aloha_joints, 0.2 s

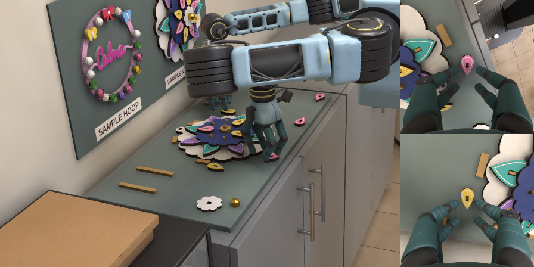R joints 70 25 -76 70 -109 89 120, 560 -142 49, 0 0 -100, -23 97 0, 27, tips 18 -22 131, 19 21 131, -19 22 131, -19 -22 131. L joints 91 36 -110 126 -101 74 -114, 335 86 50, 0 0 -100, -91 42 0, 29, tips 18 22 131, 19 -23 131, -19 -23 131, -19 22 131. Torso joints 678. Base. Camera -179 1299 747, 44 -78 -44, -89 -45 -9
[1.588, 0.635, -1.915, 2.191, -1.764, 1.291, -1.992, 0.26, 0.018, 0.022, 0.131, 0.019, -0.023, 0.131, -0.019, -0.023, 0.131, -0.019, 0.022, 0.131, 1.223, 0.441, -1.318, 1.227, -1.902, 1.554, 2.088, 0.24, 0.018, -0.022, 0.131, 0.019, 0.021, 0.131, -0.019, 0.022, 0.131, -0.019, -0.022, 0.131, 0.678, 0.000, 0.000, 0.000]

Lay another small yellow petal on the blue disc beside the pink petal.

[1.588, 0.635, -1.915, 2.191, -1.764, 1.291, -1.992, 0.26, 0.018, 0.022, 0.131, 0.019, -0.023, 0.131, -0.019, -0.023, 0.131, -0.019, 0.023, 0.131, 1.207, 0.432, -1.326, 1.208, -1.913, 1.531, 2.082, 0.24, 0.018, -0.022, 0.131, 0.019, 0.021, 0.130, -0.019, 0.022, 0.131, -0.019, -0.021, 0.131, 0.678, 0.000, 0.000, 0.000]
